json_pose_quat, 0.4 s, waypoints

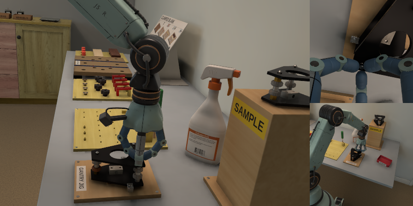R 454 -243 71, 0 0 -100, 44 90 0, 10, tips 0 -13 132, 11 6 132, -11 6 132. Base. Camera 204 -803 440, 41 84 -34, 91 -40 10
{"arm": {"position": [0.454, -0.243, 0.071], "rotation": [0.002, -0.224, -0.974, -0.002], "gripper": 0.010, "thumb": [0.000, -0.013, 0.132], "index": [0.011, 0.006, 0.132], "middle": [-0.011, 0.006, 0.132]}, "base": [0.000, 0.000, 0.000]}

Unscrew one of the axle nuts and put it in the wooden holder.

{"arm": {"rotation": [0.001, -0.631, -0.776, -0.002], "index": [0.012, 0.007, 0.132], "middle": [-0.011, 0.007, 0.132]}}
